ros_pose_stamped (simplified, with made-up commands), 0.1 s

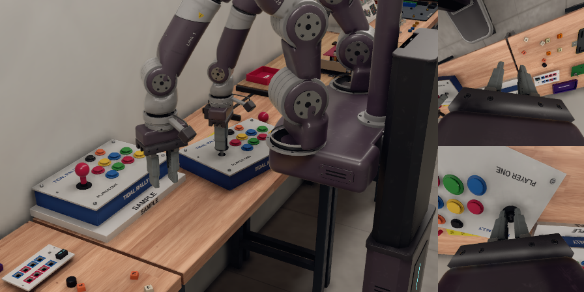R 402 -80 94, 0 0 -100, -26 97 0, 18. L 269 393 249, 0 0 -100, 50 86 0, 32. Base. Camera -410 1328 893, 45 -77 -44, -87 -50 -1
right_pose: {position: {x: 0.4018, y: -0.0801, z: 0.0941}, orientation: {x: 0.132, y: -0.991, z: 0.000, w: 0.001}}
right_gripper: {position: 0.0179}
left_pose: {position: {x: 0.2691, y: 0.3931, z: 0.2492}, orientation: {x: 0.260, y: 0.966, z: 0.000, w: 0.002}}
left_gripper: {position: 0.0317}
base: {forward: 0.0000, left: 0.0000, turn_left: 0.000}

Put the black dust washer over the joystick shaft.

right_pose: {position: {x: 0.4019, y: -0.0801, z: 0.0811}, orientation: {x: 0.132, y: -0.991, z: 0.000, w: 0.000}}
right_gripper: {position: 0.0000}
left_pose: {position: {x: 0.2693, y: 0.3931, z: 0.2491}, orientation: {x: 0.260, y: 0.966, z: 0.000, w: 0.001}}
base: {forward: 0.0001, left: -0.0002, turn_left: 0.000}
